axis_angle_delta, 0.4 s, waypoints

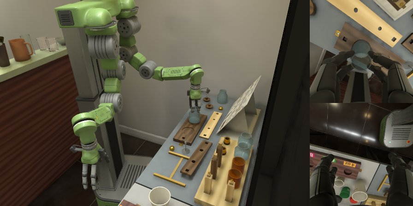R 100 -532 149, 0 0 -100, 0 100 0, 126, tips 18 -74 147, 18 74 147, -18 74 147, -18 -74 147. L 482 102 89, 0 0 -100, 22 -98 0, 30, tips 19 22 146, 18 -23 146, -18 -23 146, -18 23 146. Base. Camera 509 -1145 878, -19 84 -51, 98 19 -6

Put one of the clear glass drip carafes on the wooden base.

right position: 0.0 -0.1 0.0; rotation: -0.61 -0.79 0.02 0.1
left position: 0.0 0.0 -1.0; rotation: -0.02 -0.19 -0.98 0.5; gripper: 1.5; thumb: -0.1 -1.6 -0.6; index: 0.0 2.4 -0.9; middle: 0.0 2.4 -0.9; ring: 0.0 -2.4 -0.9
base: 0.0 0.0 0.0
